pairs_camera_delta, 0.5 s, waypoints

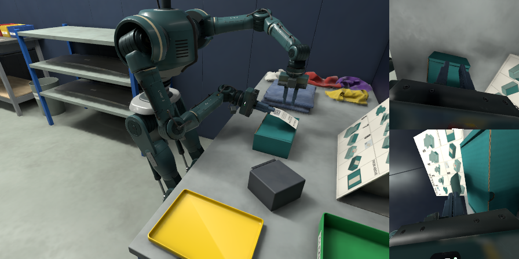R 310 -77 931, 86 39 -33, -15 81 56, 0. L 410 -122 1005, 1 86 51, 88 23 -41, 25. Base. Camera 1341, 0 -86 -50

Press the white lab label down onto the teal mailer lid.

R: position x=-12 y=+24 z=+18 grip=-1 | L: position x=-24 y=+49 z=-75 grip=-16
